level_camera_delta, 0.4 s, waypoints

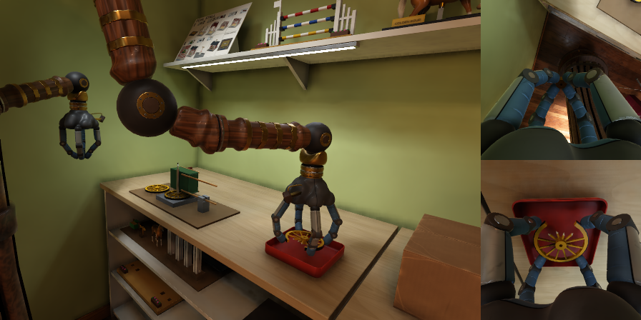R 198 343 668, 0 100 0, -2 0 100, 104, tips 0 -61 178, 62 0 178, 0 62 178, -62 0 178. L -633 211 1025, 0 100 0, 90 0 44, 16, tips 0 19 178, 18 1 177, 0 -17 177, -18 1 177. Base. Camera 1185, 1 19 98, 100 -5 0

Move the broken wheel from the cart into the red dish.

R502527502500500500485t500508499i487499497m501486497r514500498 L500500500500501500486t500491496i488500494m500512493r512501493 B500500500
